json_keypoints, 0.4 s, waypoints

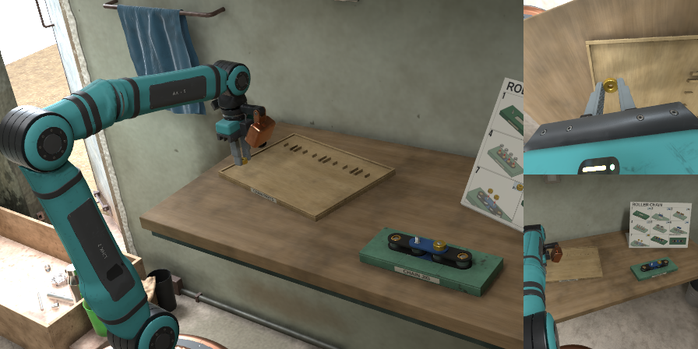R 478 72 920, -1 0 -100, 98 21 -1, 24. Camera -495 -1451 1809, 49 74 -46, 78 -61 -14
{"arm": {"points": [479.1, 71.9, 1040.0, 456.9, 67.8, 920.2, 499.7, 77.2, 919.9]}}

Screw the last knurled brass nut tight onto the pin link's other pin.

{"arm": {"points": [477.8, -35.6, 1061.1, 469.8, -42.2, 941.2, 485.3, -28.8, 941.1]}}
